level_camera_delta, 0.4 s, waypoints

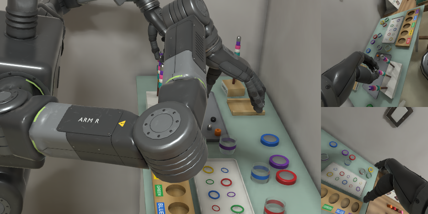R 164 529 987, 0 100 0, 100 0 7, 96, tips 15 -12 123, 21 106 124, 4 106 125, -13 107 122, -28 104 102. L 26 621 1425, -1 100 0, -81 -1 59, 5, tips 15 -38 124, 24 -59 125, 6 -57 125, -10 -43 56, -22 -42 51. Base. Camera 1584, 2 48 88, 100 -4 0

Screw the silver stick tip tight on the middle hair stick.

R501501500 L503500500499582499495t500491497i499505499m500504499r500500500l500500500 B500500500
